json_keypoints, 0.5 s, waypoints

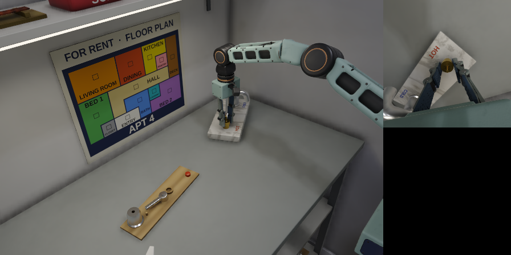R 706 -84 70, -1 0 -100, 14 99 0, 32. Base. Camera 47 714 757, 61 -55 -57, -70 -71 -6
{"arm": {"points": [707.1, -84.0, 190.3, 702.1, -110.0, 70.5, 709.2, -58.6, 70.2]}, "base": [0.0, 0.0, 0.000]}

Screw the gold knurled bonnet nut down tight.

{"arm": {"points": [706.0, -83.2, 190.3, 688.9, -100.5, 70.5, 721.1, -66.3, 70.2]}, "base": [-0.1, 0.2, 0.000]}
